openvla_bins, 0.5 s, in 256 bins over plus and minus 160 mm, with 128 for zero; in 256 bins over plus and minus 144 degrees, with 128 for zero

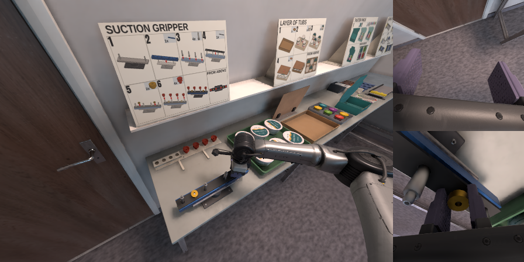R 175 184 599, 0 74 67, 17 -66 73, 26. L -472 295 67, -21 20 96, 97 12 19, 94. Base. Head -24 42. Camera 634, 0 -75 -67

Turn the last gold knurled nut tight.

128 128 128 128 170 166 0 128 128 128 128 128 128 255 128 128 128 128 128
